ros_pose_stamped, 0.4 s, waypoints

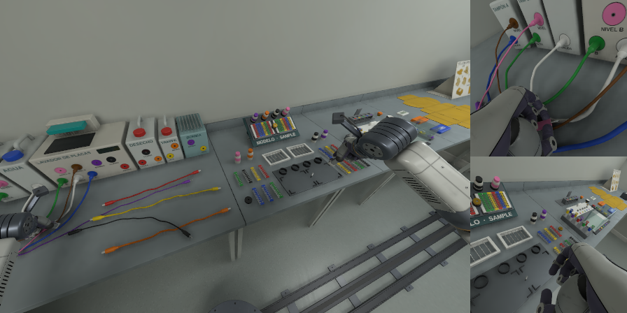R 530 -343 195, 19 22 -96, 74 -67 -1, 13, tips 17 27 106, 17 67 108, 6 44 74, -10 40 66, -21 39 60. L 386 667 2, 29 -4 -96, -15 -99 0, 0, tips 17 -40 104, 18 -62 110, 6 -45 63, -10 -43 56, -22 -41 51. Base. Head 0 43. Camera 132 -2 581, 73 0 -68, 0 -100 0
right_pose: {position: {x: 0.5304, y: -0.3433, z: 0.1953}, orientation: {x: -0.904, y: -0.401, z: -0.133, w: 0.062}}
right_gripper: {position: 0.0127}
right_thumb: {thumb_x: 0.0167, thumb_y: 0.0275, thumb_z: 0.1060}
right_index: {index_x: 0.0172, index_y: 0.0667, index_z: 0.1080}
right_middle: {middle_x: 0.0058, middle_y: 0.0437, middle_z: 0.0741}
right_ring: {ring_x: -0.0100, ring_y: 0.0405, ring_z: 0.0662}
right_little: {little_x: -0.0211, little_y: 0.0394, little_z: 0.0595}
left_pose: {position: {x: 0.3856, y: 0.6675, z: 0.0019}, orientation: {x: 0.986, y: -0.077, z: 0.149, w: 0.009}}
left_gripper: {position: 0.0000}
left_thumb: {thumb_x: 0.0170, thumb_y: -0.0399, thumb_z: 0.1039}
left_index: {index_x: 0.0179, index_y: -0.0617, index_z: 0.1096}
left_middle: {middle_x: 0.0063, middle_y: -0.0453, middle_z: 0.0625}
left_ring: {ring_x: -0.0100, ring_y: -0.0431, ring_z: 0.0558}
left_little: {little_x: -0.0218, little_y: -0.0415, little_z: 0.0507}
base: {forward: 0.0000, left: 0.0000, turn_left: 0.000}
head: {pan: 0.000, tilt: 0.750}

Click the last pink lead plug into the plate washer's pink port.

right_pose: {position: {x: 0.5308, y: -0.3422, z: 0.1956}, orientation: {x: -0.904, y: -0.401, z: -0.132, w: 0.062}}
right_gripper: {position: 0.0125}
right_thumb: {thumb_x: 0.0163, thumb_y: 0.0271, thumb_z: 0.1069}
right_index: {index_x: 0.0169, index_y: 0.0663, index_z: 0.1079}
right_middle: {middle_x: 0.0058, middle_y: 0.0440, middle_z: 0.0744}
right_ring: {ring_x: -0.0100, ring_y: 0.0405, ring_z: 0.0658}
right_little: {little_x: -0.0207, little_y: 0.0394, little_z: 0.0596}
left_pose: {position: {x: 0.3855, y: 0.6686, z: 0.0007}, orientation: {x: 0.986, y: -0.078, z: 0.150, w: 0.008}}
left_thumb: {thumb_x: 0.0222, thumb_y: -0.0652, thumb_z: 0.0839}
left_index: {index_x: 0.0264, index_y: -0.0285, index_z: 0.0815}
left_middle: {middle_x: 0.0063, middle_y: -0.0445, middle_z: 0.0631}
left_ring: {ring_x: -0.0101, ring_y: -0.0434, ring_z: 0.0556}
left_little: {little_x: -0.0214, little_y: -0.0415, little_z: 0.0507}
base: {forward: 0.0000, left: 0.0002, turn_left: 0.000}
